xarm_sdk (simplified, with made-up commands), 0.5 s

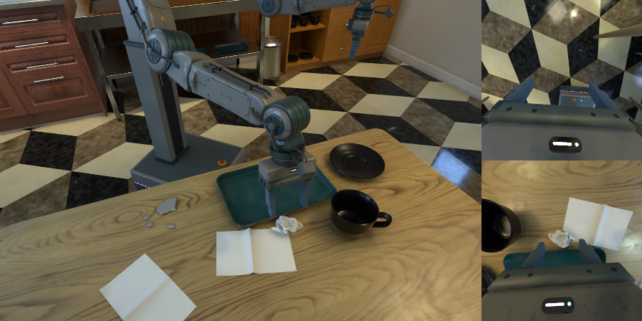R 710 -573 830, 16 -16 -97, -71 -71 0, 68. L 724 239 894, 0 0 -100, 0 -100 0, 110. Camera 789 -983 1330, -32 68 -67, 91 41 -2
right.set_servo_cartesian([710.0, -572.6, 830.4, -179.9, -13.1, -45.0])
right.set_gripper_position(524)
left.set_servo_cartesian([724.4, 238.9, 894.4, -179.9, 0.1, 0.0])
left.set_gripper_position(850)

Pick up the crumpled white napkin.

right.set_servo_cartesian([710.5, -571.5, 818.1, -180.0, -13.4, -45.0])
left.set_servo_cartesian([724.0, 238.8, 894.7, -179.9, 0.1, 0.0])
